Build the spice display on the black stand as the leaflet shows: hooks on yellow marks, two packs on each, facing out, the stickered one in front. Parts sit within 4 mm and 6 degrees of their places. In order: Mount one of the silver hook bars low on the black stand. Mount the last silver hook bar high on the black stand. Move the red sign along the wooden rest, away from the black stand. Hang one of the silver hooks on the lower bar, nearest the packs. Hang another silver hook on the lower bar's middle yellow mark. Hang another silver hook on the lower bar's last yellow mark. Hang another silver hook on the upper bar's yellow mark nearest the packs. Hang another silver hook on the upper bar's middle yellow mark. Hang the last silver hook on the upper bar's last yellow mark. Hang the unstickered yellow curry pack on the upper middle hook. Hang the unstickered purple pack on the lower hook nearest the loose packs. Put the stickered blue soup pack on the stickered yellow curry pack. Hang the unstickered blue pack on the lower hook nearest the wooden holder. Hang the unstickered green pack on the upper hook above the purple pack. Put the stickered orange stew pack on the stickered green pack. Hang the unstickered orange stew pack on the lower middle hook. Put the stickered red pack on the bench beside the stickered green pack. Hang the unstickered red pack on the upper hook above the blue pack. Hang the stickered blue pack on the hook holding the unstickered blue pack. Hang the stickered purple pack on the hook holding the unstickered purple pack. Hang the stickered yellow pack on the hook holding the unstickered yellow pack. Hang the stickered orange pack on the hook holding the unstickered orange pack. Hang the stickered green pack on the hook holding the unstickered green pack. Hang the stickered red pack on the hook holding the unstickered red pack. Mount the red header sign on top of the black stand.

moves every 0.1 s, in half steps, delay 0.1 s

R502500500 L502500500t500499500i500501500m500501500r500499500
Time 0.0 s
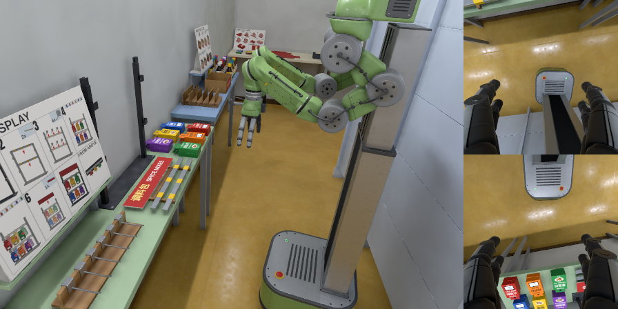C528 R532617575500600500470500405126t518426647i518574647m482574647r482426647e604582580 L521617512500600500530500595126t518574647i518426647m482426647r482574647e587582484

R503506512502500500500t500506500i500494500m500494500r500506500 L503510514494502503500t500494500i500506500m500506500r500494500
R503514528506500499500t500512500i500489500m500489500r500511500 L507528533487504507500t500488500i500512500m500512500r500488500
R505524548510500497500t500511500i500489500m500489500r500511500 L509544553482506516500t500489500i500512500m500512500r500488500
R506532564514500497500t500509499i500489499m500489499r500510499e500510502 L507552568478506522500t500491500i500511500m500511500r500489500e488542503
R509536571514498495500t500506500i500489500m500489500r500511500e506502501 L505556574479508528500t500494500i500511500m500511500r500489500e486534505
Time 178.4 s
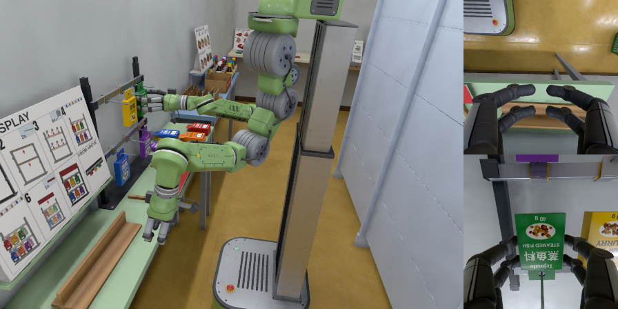C528 R414595540401501512488500401069t519458646i518543647m482543647r482458647e544609566 L457646403483599502487500401015t518515630i518485631m482485631r482516631e518602457

Rt500499500i500501500m500501500r500499500
Rt500498500i500502500m500502500r500498500
Rt500494500i500505500m500505500r500494500
Rt500493500i500506500m500506500r500493500
Rt500496500i500503500m500503500r500495500
Rr500498500
R508498501
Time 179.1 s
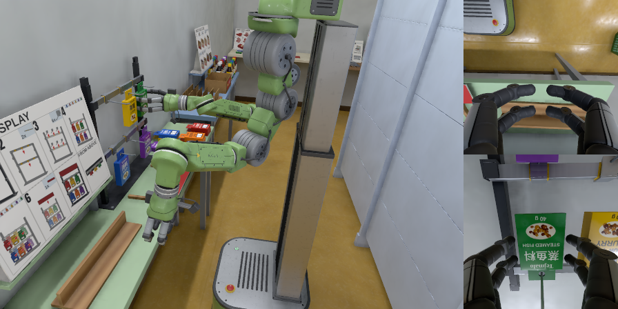C528 R414595540401501512488500401082t519451646i518549647m482549647r482451647e544609566 L457646403483599502487500401015t518515630i518485631m482485631r482516631e518602457

R528498498
R552500497
R579500504
R597502515498502498500
R585518533494508489500
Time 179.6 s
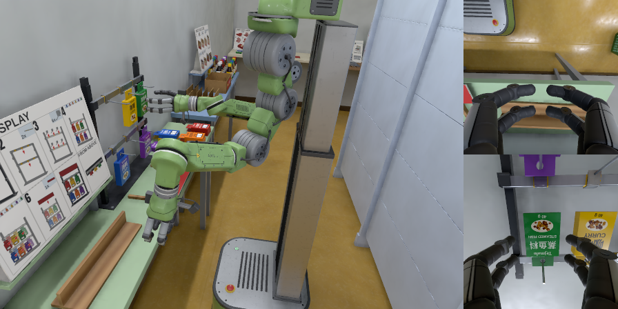C528 R430596540401502512488500401081t519452646i518549647m482549647r482451647e555607575 L457646403483599502487500401015t518515630i518485631m482485631r482516631e518602457

R560536544493512479500
R531550550490516471500
R509556549490518469500
R498556549490520467500
R498556549489520465500
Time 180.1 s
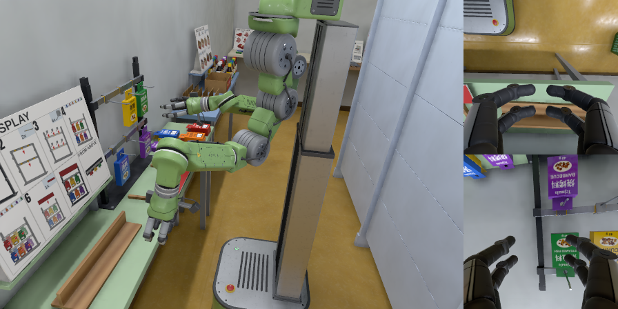C528 R437609553407528524474496404081t519452646i518549647m482549647r482451647e561604577 L457646403483599502487500401015t518515630i518485631m482485631r482516631e518602457

R499556551487520465500
R499556551487518465500
R501556550489516465500
R501554550489514463500t500501500m500499500
R503550552489512461500i500499500r500501500
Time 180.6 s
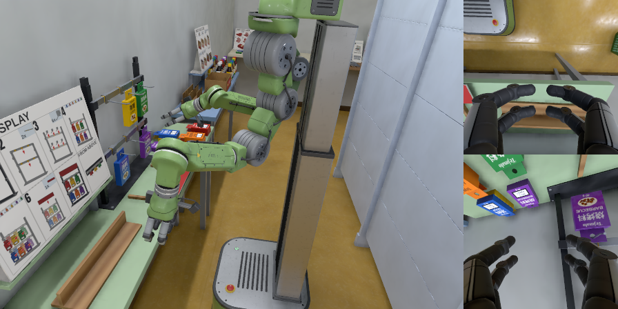C528 R437626566425558533458497409081t519452646i518549647m482549647r482451647e556604569 L457646403483599502487500401015t518515630i518485631m482485631r482516631e518602457

R505546554489508461500
R509542555489502461500
R513538553489496461500
R517530550489490463500
R518524548489486465500
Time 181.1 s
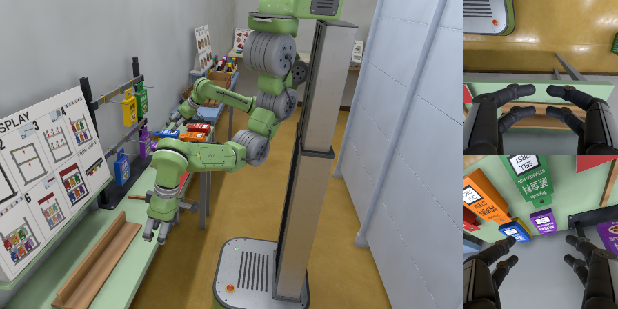C528 R441638580450583526459503409080t519452646i518548647m482548647r482452647e547603564 L457646403483599502487500401015t518515630i518485631m482485631r482516631e518602457

R518520546488484467500
R518518546488482467500
R520518546489482465500
R520520546489482465500
R518520546489482465500
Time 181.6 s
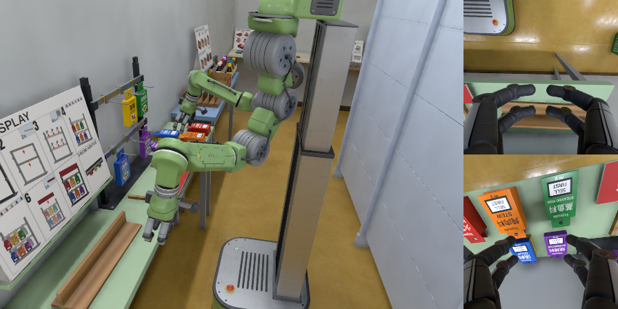C528 R446644592475596510476504403080t519452646i518548647m482548647r482452647e534600565 L457646403483599502487500401015t518515630i518485631m482485631r482516631e518602457

R520520548490482467500
R527524553490484469500
R534528560490486473500
R533526554496490484500
R528520541499496494500
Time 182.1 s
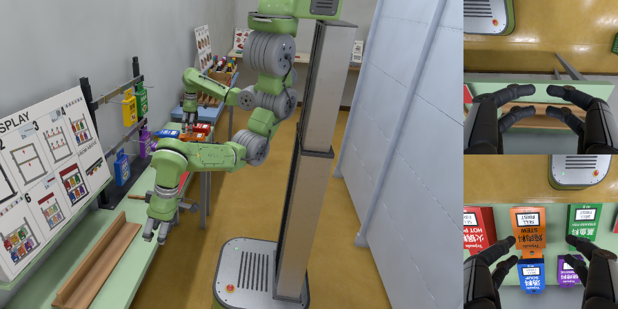C528 R454651606499600499490499400080t519452646i518548647m482548647r482452647e523598572 L457646403483599502487500401015t518515630i518485631m482485631r482516631e518602457

R515512520
hold
R502500500
R502498500
R502502500
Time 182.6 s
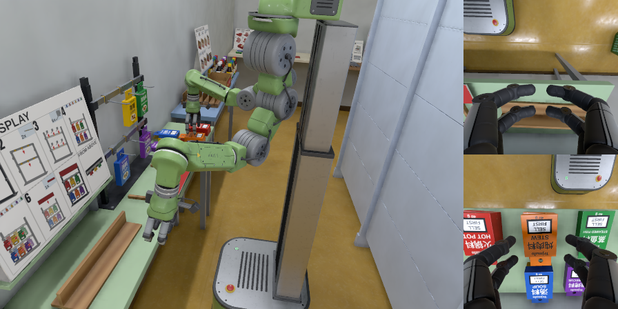C528 R455652608500600499490499400080t519452646i518548647m482548647r482452647e523598572 L457646403483599502487500401015t518515630i518485631m482485631r482516631e518602457

R498516502
R496530503502500500500
R496538503
R498538502
R500532500500500500500
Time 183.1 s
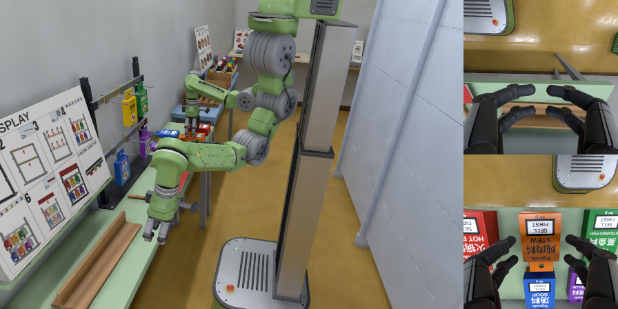C528 R454660609500600500490500400080t519452646i518548647m482548647r482452647e522600573 L457646403483599502487500401015t518515630i518485631m482485631r482516631e518602457

R500522500
R502512500
hold
hold
Rt500502500i500497500m500497500r500503500
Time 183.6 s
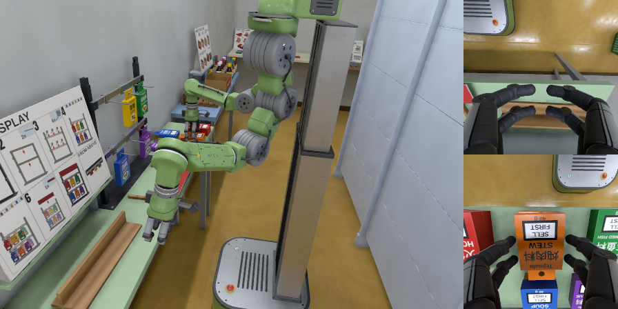C528 R454663609500600500490500400080t519453646i518548647m482548647r482452647e522601573 L457646403483599502487500401015t518515630i518485631m482485631r482516631e518602457

Rt500507500i500492500m500495500r500508500
Rt500509500i500495500m500495500r500505500
Rt500503500i500495500m500495500r500505500
Rt500499500i500499500m500495500r500505500
Rt500503500i500494500m500495500
Rt500511499i500485499m500486499r500514499
Rt500518498i500476496m500476496r500524496
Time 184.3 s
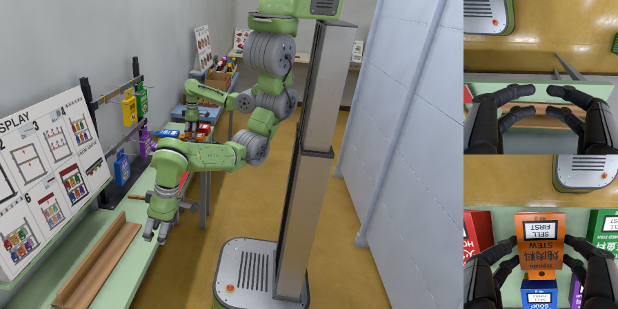C528 R454663609500600500490500400069t519458647i518543647m482543647r482458647e522601573 L457646403483599502487500401015t518515630i518485631m482485631r482516631e518602457

R502496500t500518497i500475495m500474495r500526495
R502480500i500475495
R500460498t500516497i500476496m500476496r500524495
R494444489t500515497i500477496m500478496r500522495
R490440471i500478496r500521496
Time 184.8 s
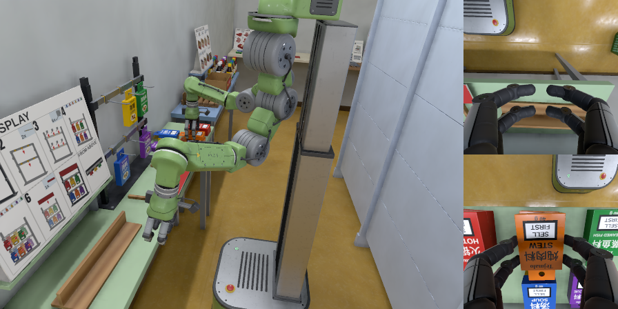C528 R454656608500600500490500400065t519460646i518541647m482541646r482460647e522599572 L457646403483599502487500401015t518515630i518485631m482485631r482516631e518602457

R490460443t500514498i500479497m500479497
R493484418m500480497r500520497
R498496406t500513498e519504477
R499500403498502500500
R500512411
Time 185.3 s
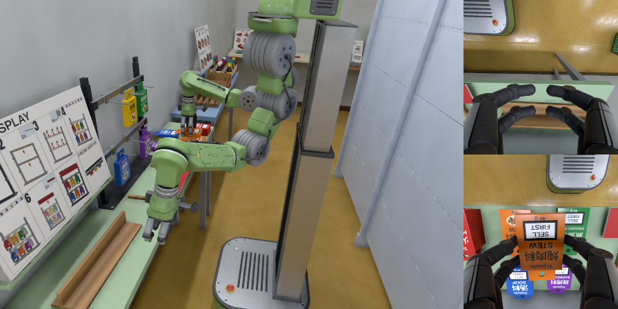C528 R452651589500600501490501400065t519460646i518541647m482541646r482460647e526598567 L457646403483599502487500401015t518515630i518485631m482485631r482516631e518603457

R500524423
R500542454
R502552484
R502546498
R502530500
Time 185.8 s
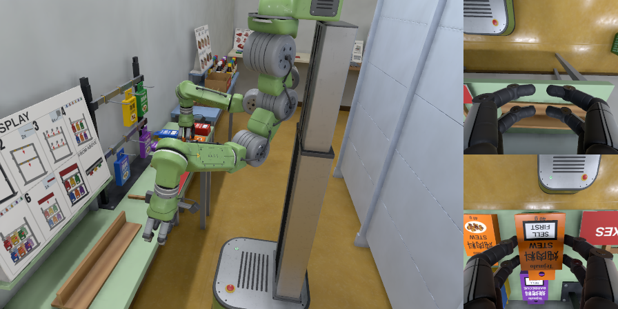C528 R451661576501600500489500401065t519460646i518541647m482541646r482460647e528601565 L457646403483599502487500401015t518515630i518485631m482485631r482516631e518603457

R502516502
hold
hold
hold
Rt500510499i500484498m500484498r500516498
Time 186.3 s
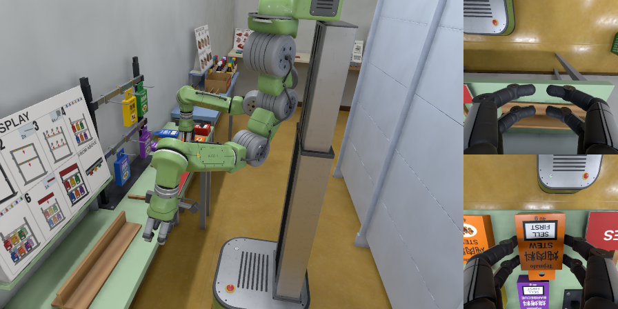C528 R451663576500600500489500401067t519459647i518542647m482542647r482459647e528601565 L457646403483599502487500401015t518515630i518485631m482485631r482516631e518603457

Rt500503500i500495500m500495500r500505500
Rt500499500i500501500m500501500r500499500
Rt500499500i500501500m500501500r500499500
Rt500499500i500501500m500501500r500499500
Rt500498500i500502500m500502500r500498500
Rt500495500i500505500m500505500r500495500
Rt500495500i500505500r500495500
Ri500503500m500503500
Rt500499500r500499500
R502494500
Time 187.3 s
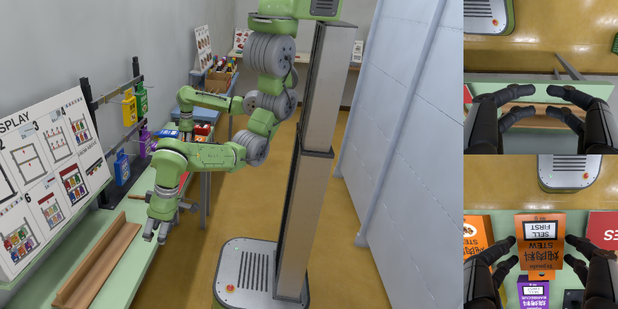C528 R452663576500600500489500401080t519452647i518548647m482548647r482453647e528601565 L457646403483599502487500401015t518515630i518485631m482485631r482516631e518603457

R502474500
R503454504
R505440524
R506440548
R510464575
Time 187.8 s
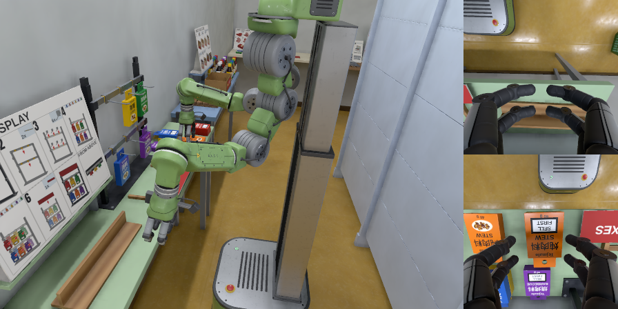C528 R452652581500600500489500401080t519452647i518548647m482548647r482453647e527598566 L457646403483599502487500401015t518515630i518485631m482485631r482516631e518603457

R511492597
R512504603
R511506599
R510504577502498500500
R509504553
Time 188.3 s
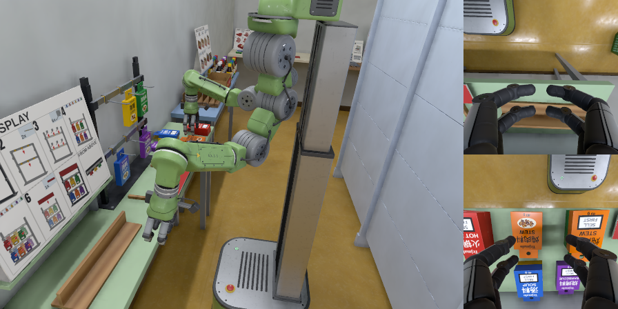C528 R454652605500600499490499401080t519452647i518548647m482548647r482453647e523598572 L457646403483599502487500401015t518515630i518485631m482485631r482516631e518603457

R506500527
hold
hold
hold
hold
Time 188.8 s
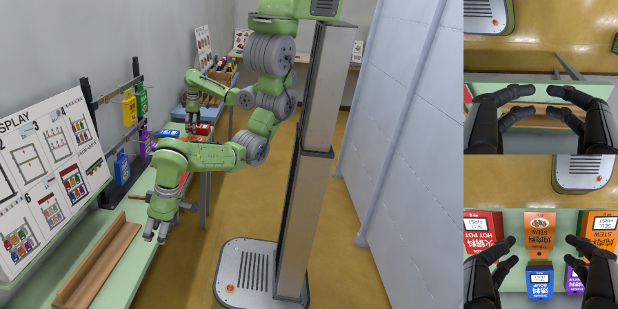C528 R455652609500600500490500400080t519452647i518548647m482548647r482453647e522598573 L457646403483599502487500401015t518515630i518485631m482485631r482516631e518603457

R502516502500502500500
R500534502500504500500
R501550504500506500500
R501554504502508502500
R503550504
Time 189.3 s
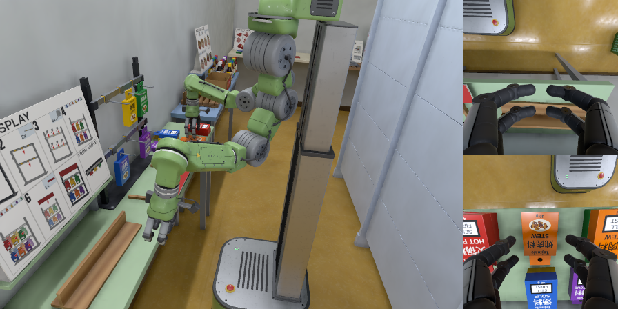C528 R455661609501600500486500401080t519452647i518548647m482548647r482453647e522601573 L457646403483599502487500401015t518515630i518485631m482485631r482516631e518603457

R500540502
R502530502
R502522500
R502510500500502500500
hold
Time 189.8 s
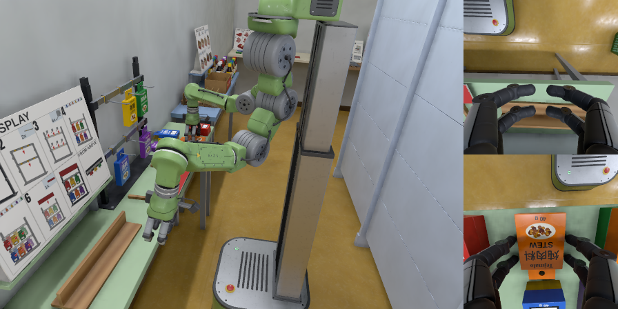C528 R455669610501600501485501401080t519452647i518548647m482548647r482453647e522603573 L457646403483599502487500401015t518515630i518485631m482485631r482516631e518603457

hold
Rt500503500i500498500m500497500r500502500
Rt500505500i500492500m500495500r500505500
Ri500490500m500495500
Rt500504500i500495500m500495500r500505500
Rt500499500i500501500m500495500r500505500
Ri500501500m500495500r500500499
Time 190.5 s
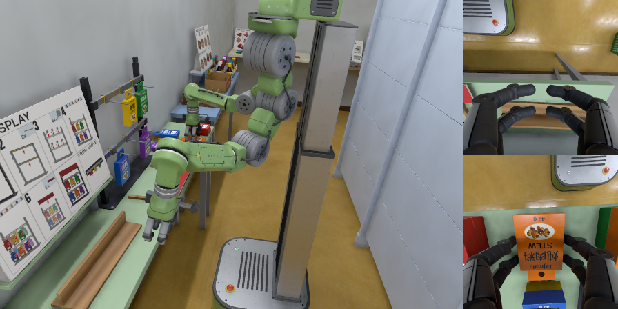C528 R455669609500600501485501401072t519456647i518543647m482542647r482457647e522603573 L457646403483599502487500401015t518515630i518485631m482485631r482516631e518603457

Rt500506499i500490499m500491499r500509499
Rt500514499i500480498m500482498r500519498
R500496500t500519498i500474495m500475496r500527496
R500476500
R500450500m500475495
R498424498500500502500
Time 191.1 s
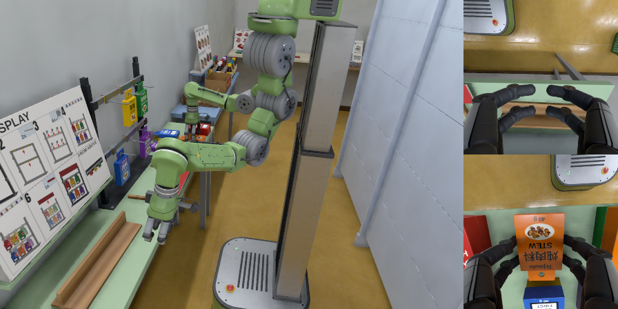C528 R454664610500600501485501401065t519459647i518540647m482540646r482459647e522602573 L457646403483599502487500401015t518515630i518485631m482485631r482516631e518603457

R492410489501500506500t500515498m500476496r500523496
R487420463502498518500e522494483 Le500498500
R486444437504498530500
R486468421503500536500
R487482419503500538500
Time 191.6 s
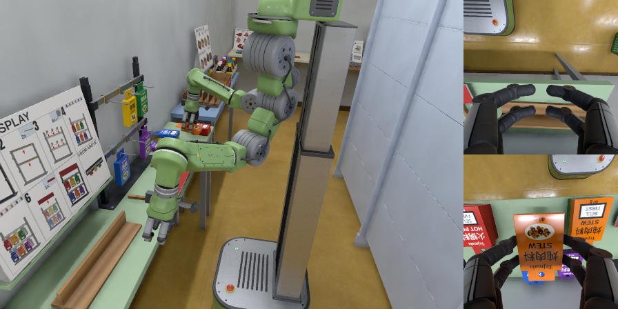C528 R450647598481598504485501401065t519459647i518540647m482540646r482459647e532601567 L457646403483599502487500401015t518515630i518485631m482485631r482516631e518603457

R487490419505498540500
R487490419506498542500
R487490419503498540500
R489490419503500540500i500477496m500477496
R490492421506500542500
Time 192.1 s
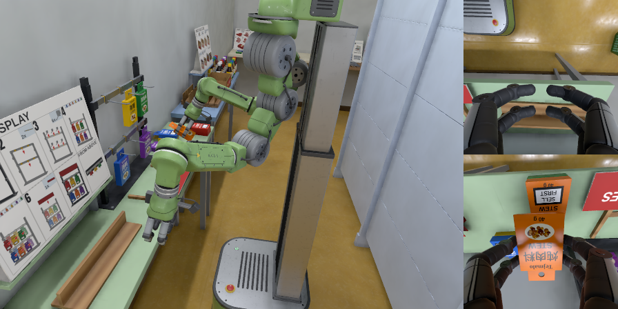C528 R445643575445583509485501401065t519459647i518540647m482540646r482459647e553604562 L457646403483599502487500401015t518515630i518485631m482485631r482516631e518603457

R490494421506498542500
R490496421506498542500
R491498420504498542500
R491500420504498542500
R491502420506498542500
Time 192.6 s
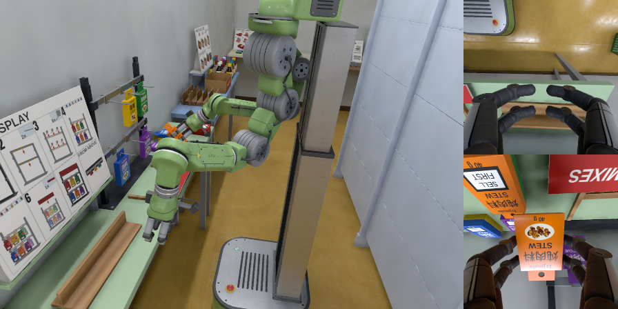C528 R442642556421560512485500401065t519459647i518540647m482540646r482459647e565605572 L457646403483599502487500401015t518515630i518485631m482485631r482516631e518603457

R491502418506498542500
R491502418505498540500
R491504420505498540500
R492504422506498542500
R490504421506498542500
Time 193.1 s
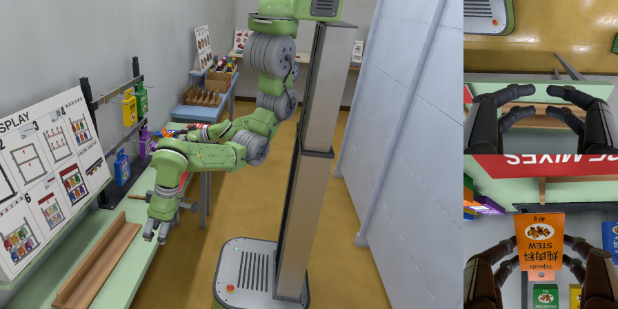C528 R439642534405527514486501401065t519459647i518540647m482540646r482459647e554611578 L457646403483599502487500401015t518515630i518485631m482485631r482516631e518603457

R485502417503498540500
R472500413502498532500
R459500417503498524500
R459500435502498514500
R468500458
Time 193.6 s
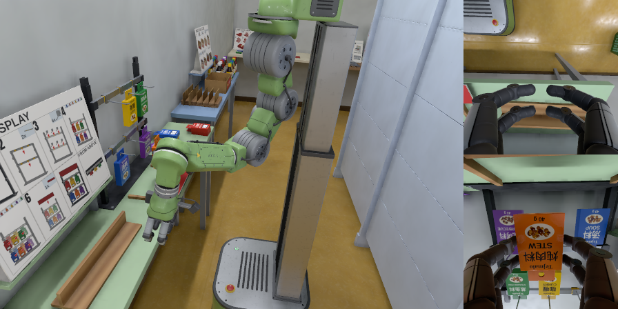C528 R431642513401500513487501401065t519459647i518540647m482540646r482459647e537616562 L457646403483599502487500401015t518515630i518485631m482485631r482516631e518603457

R483498482
hold
hold
hold
hold
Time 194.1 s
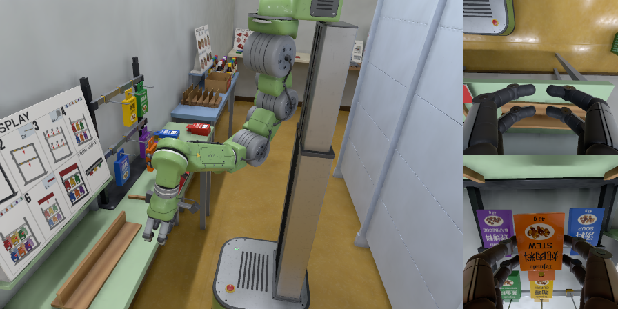C528 R428642510401500513487501401065t519459647i518540647m482540646r482459647e535616559 L457646403483599502487500401015t518515630i518485631m482485631r482516631e518603457

hold
R490498501498500498500
R480498503496502499500
R471502506
R465506507
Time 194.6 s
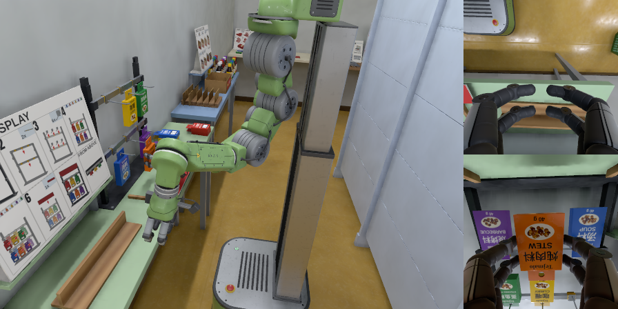C528 R424642511401501514486499401065t519459647i518540647m482540646r482459647e534616558 L457646403483599502487500401015t518515630i518485631m482485631r482516631e518603457

R459502507
R455498508
R459496507
R465496507
R476496505
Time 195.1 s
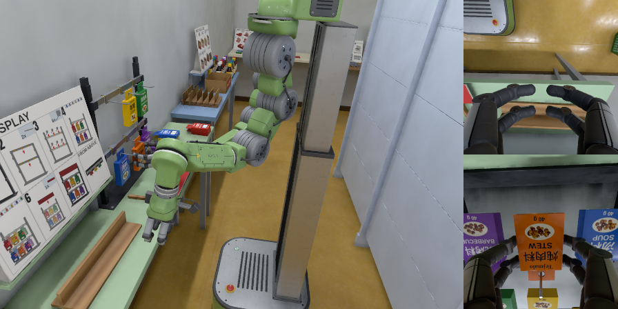C528 R413642512401501514486499401065t519459647i518540647m482540646r482459647e528615553 L457646403483599502487500401015t518515630i518485631m482485631r482516631e518603457

R486500504
R496502503
R500504502
R502504502
hold
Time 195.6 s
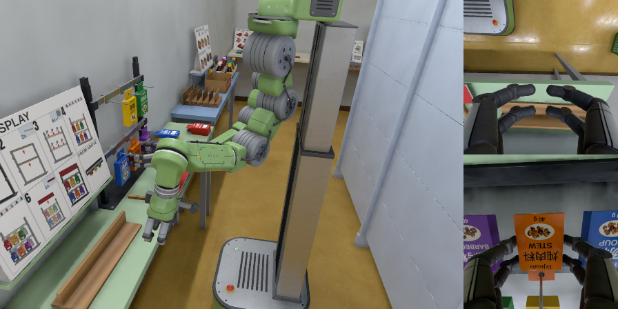C528 R410643512401501514486499401065t519459647i518540647m482540646r482459647e526615552 L457646403483599502487500401015t518515630i518485631m482485631r482516631e518603457

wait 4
R504500503
hold
hold
hold
Rt500507499i500488499m500488499r500512499
Rt501500500i500499500m500499500r500500501
Rt500499500i500501500m500501500r500499500
Rt500499500i500501500m500501500r500499500
Rt500499500i500501500m500501500r500499500
Rt500498500i500502500m500502500r500498500
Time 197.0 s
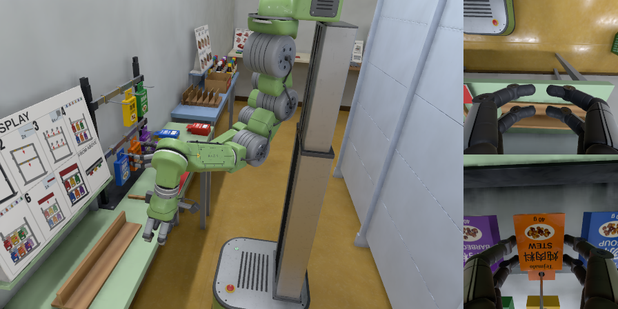C528 R411643513401501513487499401070t519456647i518542647m482543647r482457647e526615552 L457646403483599502487500401015t518515630i518485631m482485631r482516631e518603457

Rt500494500i500507500m500506500r500494500
Ri500506500m500506500
Rt500497500m500504500r500497500
Ri500501500
R514498500
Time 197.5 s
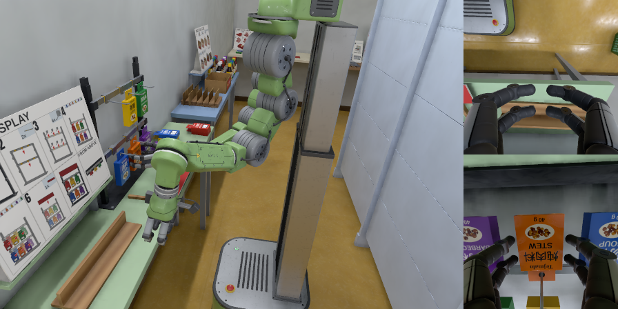C528 R411643513401501514486499401082t519451647i518548647m482549647r482452647e526615552 L457646403483599502487500401015t518515630i518485631m482485631r482516631e518603457

R538498499
R567498501
R588498509
R590498526499500494500
R577498548498500482500
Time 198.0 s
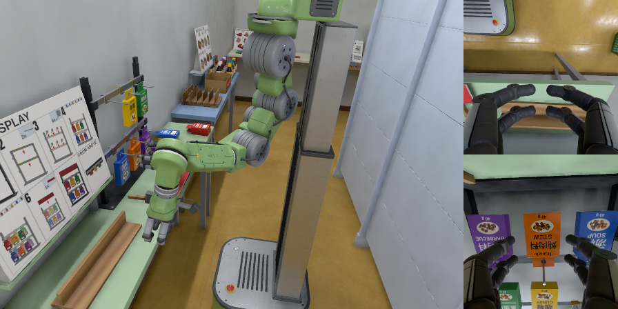C528 R426643513401502513487499401082t519451647i518548647m482549647r482452647e537616562 L457646403483599502487500401015t518515630i518485631m482485631r482516631e518603457

R551500562496500472500
R523502568496500466500
R507502570495502462500
R503500568495502462500
R503500568495500462500
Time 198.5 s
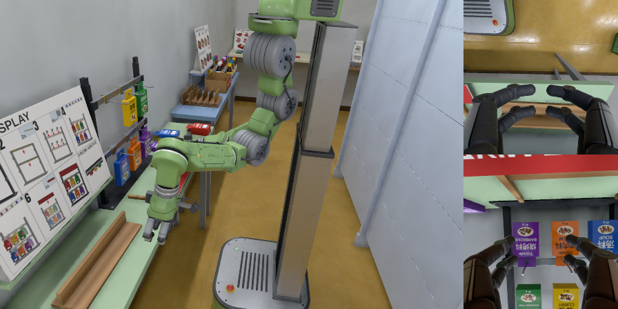C528 R435645530406531513486499401082t519451647i518548647m482549647r482452647e550612574 L457646403483599502487500401015t518515630i518485631m482485631r482516631e518603457

R503500568495500462500
R503500568495500460500
R503502566495500460500
R503502568495500460500
R503502566495500462500
